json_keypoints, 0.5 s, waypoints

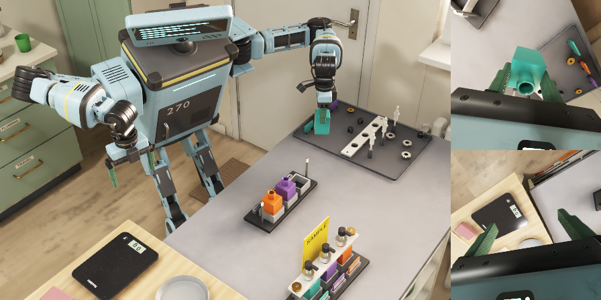R 403 -362 324, 0 0 -100, 0 100 0, 110. L 391 388 198, 0 0 -100, -79 62 0, 51. Base. Camera 1574 -738 1362, -67 40 -63, 55 83 -6
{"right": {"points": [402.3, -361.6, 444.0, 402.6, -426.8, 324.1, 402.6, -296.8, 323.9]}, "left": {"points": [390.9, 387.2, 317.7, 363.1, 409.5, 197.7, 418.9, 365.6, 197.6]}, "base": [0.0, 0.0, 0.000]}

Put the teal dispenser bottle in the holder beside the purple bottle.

{"right": {"points": [402.3, -361.9, 444.1, 402.5, -427.0, 324.1, 402.6, -297.0, 324.1]}, "left": {"points": [465.6, 247.5, 367.9, 452.5, 274.6, 247.8, 479.0, 219.6, 248.0]}, "base": [-0.1, 0.1, 0.000]}
